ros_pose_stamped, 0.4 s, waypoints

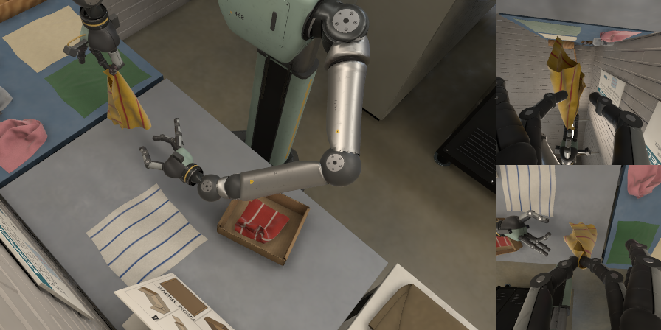R 503 -188 404, 0 0 -100, 7 -100 0, 0, tips 0 -8 146, 23 78 145, 0 8 147, -23 87 141. L 519 -61 186, 0 -100 -7, 100 0 0, 33, tips 0 26 145, 23 -103 129, 0 -25 147, -23 -102 129. Base. Camera 903 499 1202, -44 -26 -86, -62 78 8
right_pose: {position: {x: 0.5029, y: -0.1876, z: 0.4036}, orientation: {x: -0.999, y: -0.035, z: -0.002, w: 0.002}}
right_gripper: {position: 0.0000}
right_thumb: {thumb_x: 0.0000, thumb_y: -0.0076, thumb_z: 0.1456}
right_index: {index_x: 0.0230, index_y: 0.0778, index_z: 0.1451}
right_middle: {middle_x: 0.0000, middle_y: 0.0084, middle_z: 0.1474}
right_ring: {ring_x: -0.0230, ring_y: 0.0869, ring_z: 0.1414}
left_pose: {position: {x: 0.5185, y: -0.0613, z: 0.1856}, orientation: {x: 0.517, y: 0.518, z: -0.480, w: 0.484}}
left_gripper: {position: 0.0332}
left_thumb: {thumb_x: 0.0000, thumb_y: 0.0264, thumb_z: 0.1446}
left_index: {index_x: 0.0230, index_y: -0.1030, index_z: 0.1286}
left_middle: {middle_x: 0.0000, middle_y: -0.0245, middle_z: 0.1465}
left_ring: {ring_x: -0.0230, ring_y: -0.1025, ring_z: 0.1292}
base: {forward: 0.0000, left: 0.0000, turn_left: 0.000}

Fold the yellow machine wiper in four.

right_pose: {position: {x: 0.5028, y: -0.1875, z: 0.4037}, orientation: {x: -0.999, y: -0.035, z: -0.002, w: 0.002}}
right_thumb: {thumb_x: 0.0000, thumb_y: 0.0107, thumb_z: 0.1361}
right_index: {index_x: 0.0230, index_y: 0.0784, index_z: 0.1447}
right_middle: {middle_x: 0.0000, middle_y: -0.0193, middle_z: 0.1327}
right_ring: {ring_x: -0.0230, ring_y: 0.0890, ring_z: 0.1400}
left_pose: {position: {x: 0.5231, y: -0.0656, z: 0.1904}, orientation: {x: 0.522, y: 0.513, z: -0.485, w: 0.479}}
left_gripper: {position: 0.0273}
left_thumb: {thumb_x: 0.0000, thumb_y: 0.0234, thumb_z: 0.1446}
left_index: {index_x: 0.0230, index_y: -0.1024, index_z: 0.1292}
left_middle: {middle_x: 0.0000, middle_y: -0.0200, middle_z: 0.1460}
left_ring: {ring_x: -0.0230, ring_y: -0.1027, ring_z: 0.1296}
